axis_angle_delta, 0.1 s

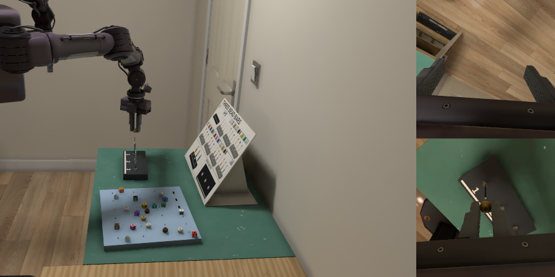R 563 -16 142, 0 0 -100, 55 -83 0, 15. L 350 374 320, 0 0 -100, 0 100 0, 110. Base. Camera -267 -1477 764, 59 72 -36, 79 -61 8

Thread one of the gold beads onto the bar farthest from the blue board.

right position: 0.0 0.1 -1.0; gripper: 0.0
left position: 0.0 0.0 0.0; rotation: 0.57 -0.81 0.14 0.1
base: 0.0 0.0 0.0
